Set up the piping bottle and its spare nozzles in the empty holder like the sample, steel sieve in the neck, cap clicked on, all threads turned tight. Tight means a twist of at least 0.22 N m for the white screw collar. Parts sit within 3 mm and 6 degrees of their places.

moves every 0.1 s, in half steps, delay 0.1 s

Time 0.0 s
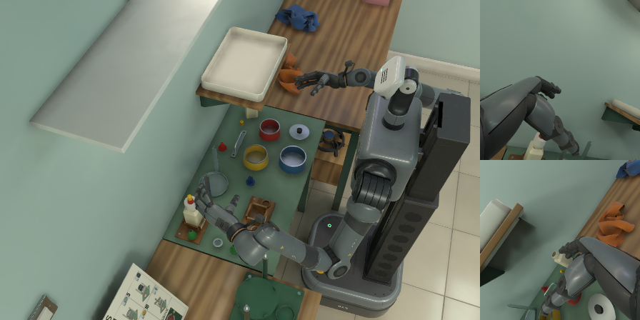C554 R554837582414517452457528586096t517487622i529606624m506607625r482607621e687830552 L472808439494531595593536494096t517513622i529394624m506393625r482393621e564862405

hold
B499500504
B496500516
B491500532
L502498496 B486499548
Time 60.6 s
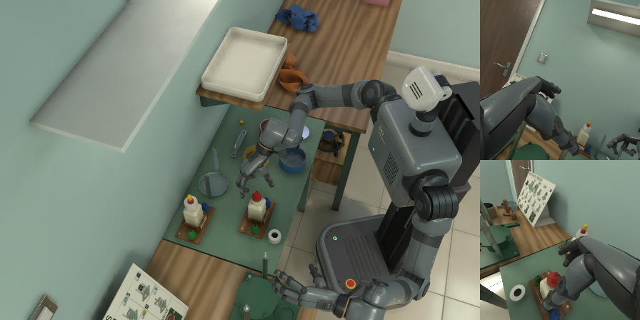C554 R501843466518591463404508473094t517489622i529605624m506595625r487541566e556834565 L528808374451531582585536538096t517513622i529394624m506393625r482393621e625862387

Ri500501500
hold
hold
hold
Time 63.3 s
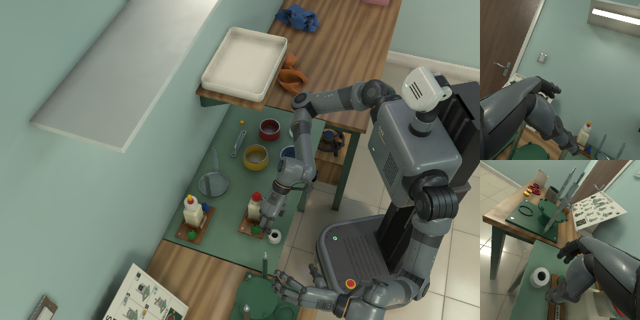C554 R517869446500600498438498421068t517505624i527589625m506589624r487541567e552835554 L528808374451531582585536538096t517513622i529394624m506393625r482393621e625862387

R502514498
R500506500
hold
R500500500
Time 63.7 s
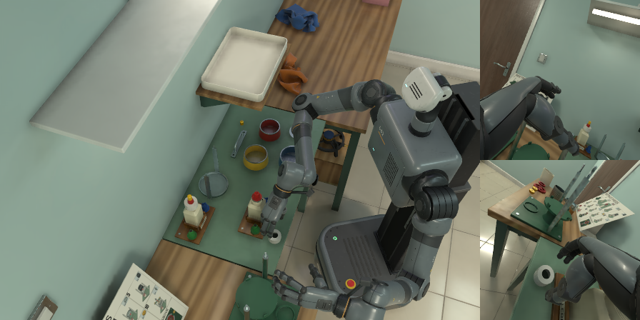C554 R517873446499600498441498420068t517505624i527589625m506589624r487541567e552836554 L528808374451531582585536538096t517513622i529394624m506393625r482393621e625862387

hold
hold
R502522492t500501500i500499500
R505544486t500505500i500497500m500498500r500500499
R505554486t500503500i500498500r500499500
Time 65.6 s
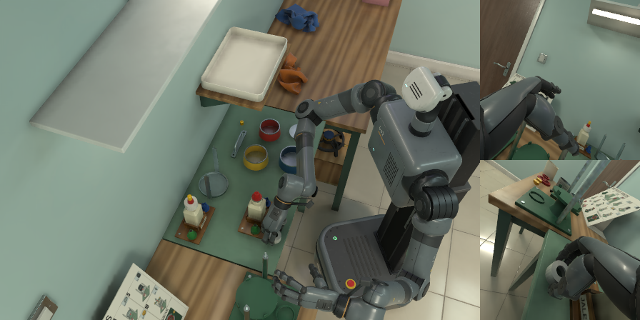C554 R518888443499600498440498420043t517517624i526577625m506577625r487540567e556843551 L528808374451531582585536538096t517513622i529394624m506393625r482393621e625862387

Rt501515497i500494499m500494498r500500497
R500498500t501520496i499489498m500490497r500500497
R500484500m500491498r500500497
R500466502t501518497i499489499m500489498r500500497
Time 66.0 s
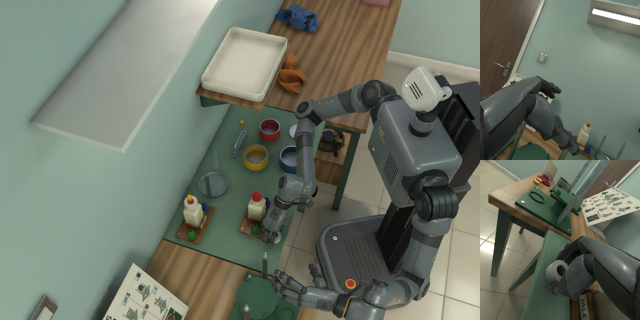C554 R518888443499600499440498420039t517520623i526576624m506576624r487540564e556843551 L528808374451531582585536538096t517513622i529394624m506393625r482393621e625862387

R496440506500502500500m500490498r500500497
R491418510502504500500t502518496r500500497e478466507
R487404513502506500500r500500497e474458507
R485398519500508500500e476458509
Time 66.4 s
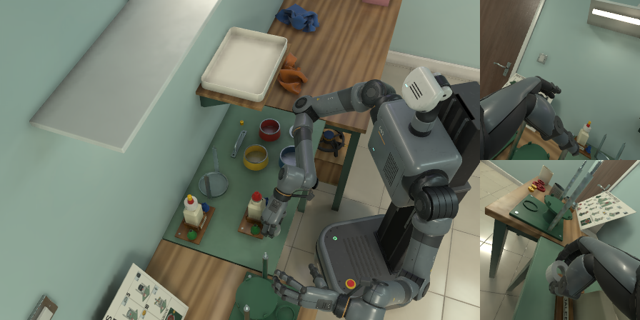C554 R517873444499600499439498421039t516520623i526575625m506575624r487540560e553838552 L528808374451531582585536538096t517513622i529394624m506393625r482393621e625862387

R483394523500508500500r500501498e477456511
R481396527500508500500
R476398529500508500500
R474402535502508500500i499491498r500501499
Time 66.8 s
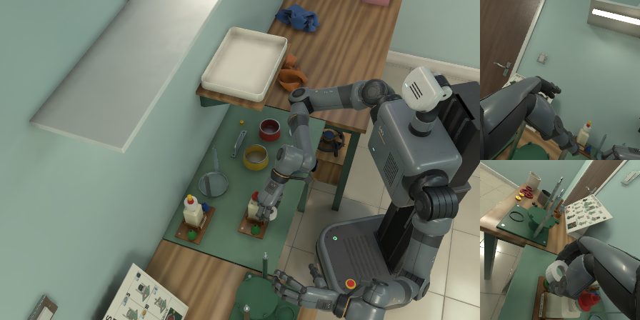C554 R513851450498600498434497425039t517520623i526575625m506575624r487541558e548829554 L528808374451531582585536538096t517513622i529394624m506393625r482393621e625862387

R466416546502508500500
R457436558500508500500
R455466562500508500500
R461494558500508498500
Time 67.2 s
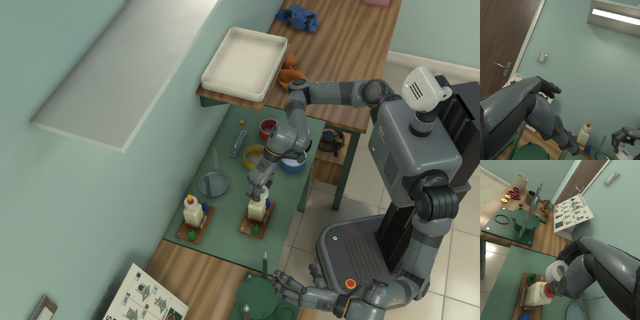C554 R505834460498600498430497429039t517520623i526575625m506575624r487542557e546821559 L528808374451531582585536538096t517513622i529394624m506393625r482393621e625862387

R474512539
R485516519500502500500
R494514508
hold
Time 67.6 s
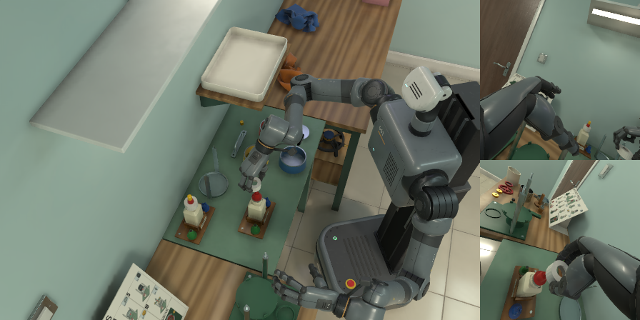C554 R500836467499600498427498431039t517520623i526575625m506575624r487542557e549820564 L528808374451531582585536538096t517513622i529394624m506393625r482393621e625862387

hold
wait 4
R500502500
L500496500
Re502492502 L500492500e500494500
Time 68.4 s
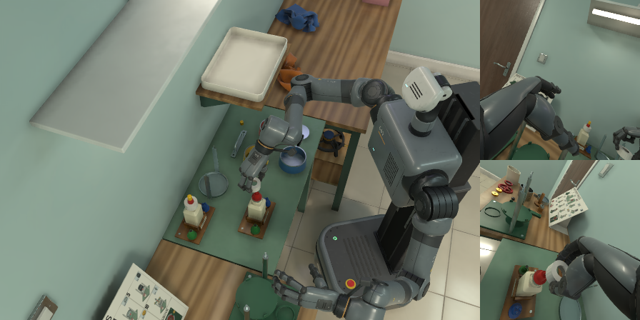C554 R499837467499600499427498431039t517520623i526575625m506575624r487542557e549821564 L528808374451531582585536538096t517513622i529394624m506393625r482393621e625862387

L500490500e500488500
Re504490502 L502486500e502486502
Re504492502 L502484500e500484502
Re506490502 L500480500e500480500
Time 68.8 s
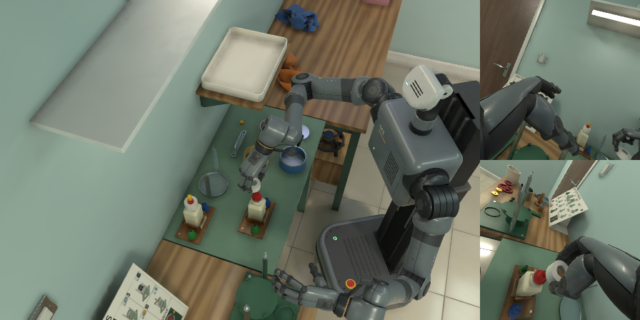C554 R499837467499600499427498431039t517520623i526575625m506575624r487542557e550819565 L528806374451531582585536538096t517513622i529394624m506393625r482393621e625859387

Re506488502 L500478500e500476500
Re506484502 L500474500e500474500
Re508482502 L500472500e500472500
Re508482502 L500468500e500468500
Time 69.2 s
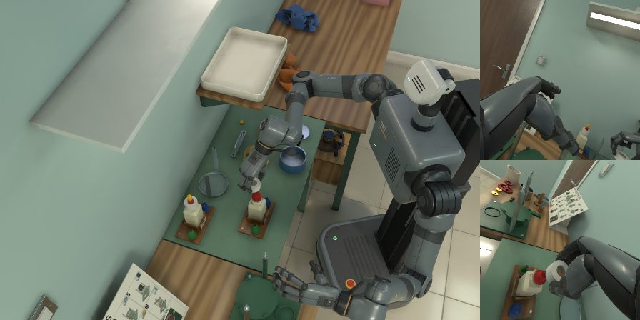C554 R499837467499600499428498431039t517520623i526575625m506575624r487542557e551815566 L528800374451531582585536538096t517513622i529394624m506393625r482393621e625853387

Re510480503 L500466502e500466500
Re510478503 L500464502e502464500
Re510478503 L500462500e502462500
Re510476503 L502460500e500460500
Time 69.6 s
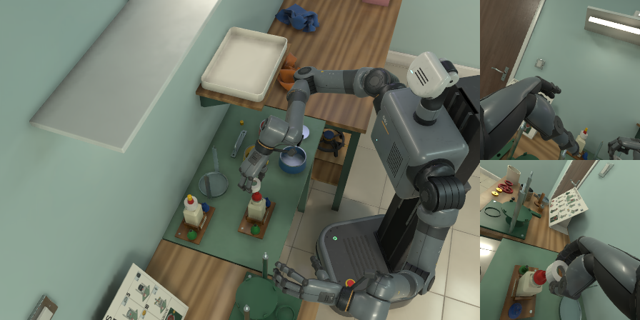C554 R499837468499600499427498431039t517520623i526575625m506575624r487542557e552812566 L527794374451531582585536538096t517513622i529394624m506393625r482393621e625848387

Re510476501 L502458500e498460500
Re510476501 L500456500e498458500
Re510476501 L500456500e498458498
Re510476501 L500456500e498458498
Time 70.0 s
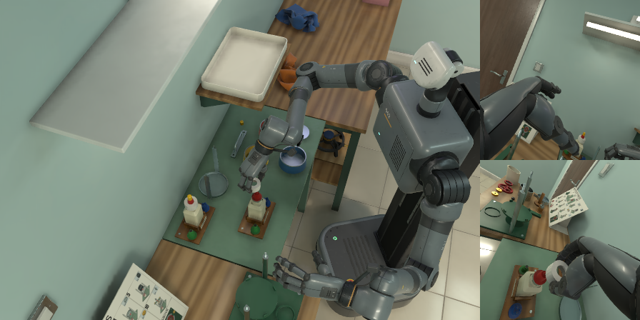C554 R499837468499600499427498431039t517520623i526575625m506575624r487542557e555807566 L528785374451531582585536538096t517513622i529394624m506393625r482393621e625839387

R500500498e510476499 L500454500e498458498
Re510476499 L500452500e498456498
Re510474499 L500456500e500458498
Re510474501 L500460500e502460500
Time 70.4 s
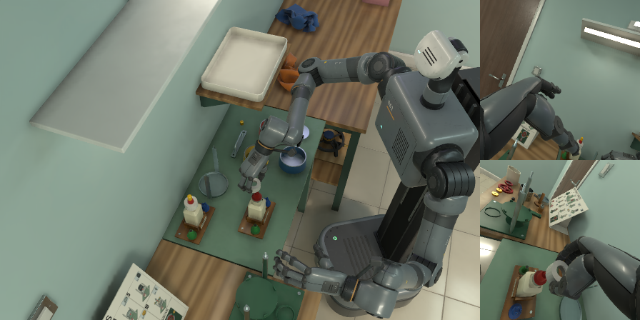C554 R499837467499600499427498431039t517520623i526575625m506575624r487542557e557800566 L528773374451531582585536538096t517513622i529394624m506393625r482393621e625827386

Re510476499 L500462500e502460502
Re510474499 L500458500e500458500
R500498500e510474499 L502458500e500458500
Re510474497 L502458500e500460500
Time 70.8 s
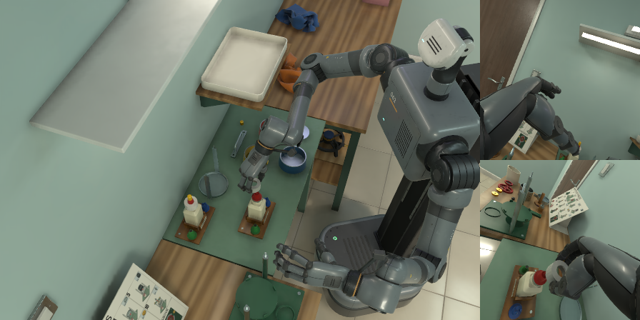C554 R499837467499600499427498431039t517520623i526575625m506575624r487542557e559796566 L527766374451531582585536538096t517513622i529394624m506393625r482393621e625820386

Re510474497 L500458500e500460502
Re510474497 L500460502e500460502
Re510474497 L500460502e502460502
Re508474494 L500462500e502460502
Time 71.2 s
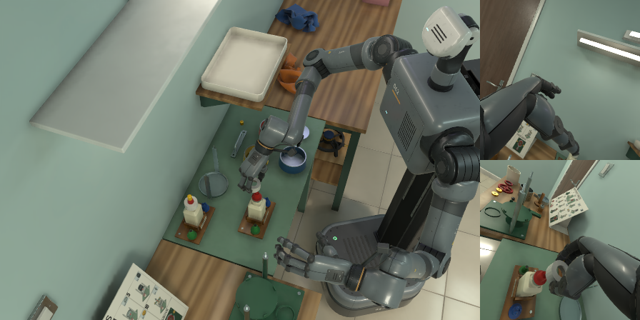C554 R499837468499600499427498431039t517520623i526575625m506575624r487542557e561790565 L528757374451531582585536538096t517513622i529394624m506393625r482393621e625811386

Re508472494 L500464500e502460502
R500498500e508472494 L500468500e504460504
Re508476494 L500470500e504466504
Re506480494 L500472500e500470502
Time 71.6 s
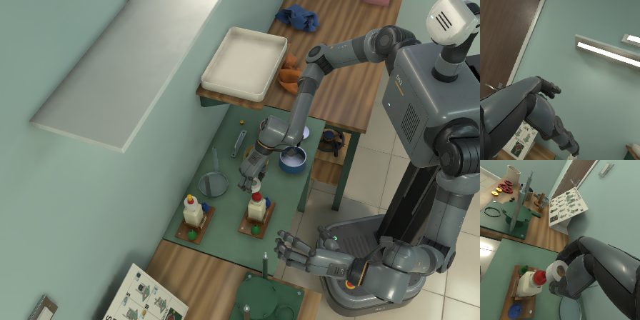C554 R500837467499600499428498431039t517520623i526575625m506575624r487542557e563783563 L528748374451531582585536538096t517513622i529394624m506393625r482393621e626801387

R500498500e506484496 L500474500e500476500
Re504486496 L500478500e500478500
Re504488496 L500482500e500482500
L500484500e500484500
